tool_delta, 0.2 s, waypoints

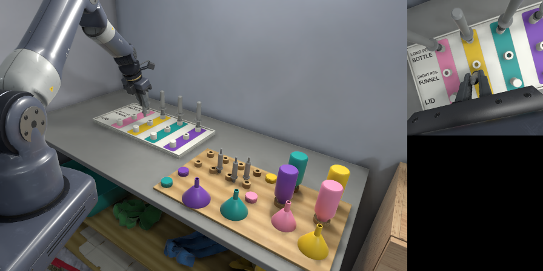R -227 445 1089, 20 94 28, 83 -1 -56, 15. Base. Camera 1326, 2 47 88, 100 -4 0

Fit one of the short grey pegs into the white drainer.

R514448504504501491485 B500500500
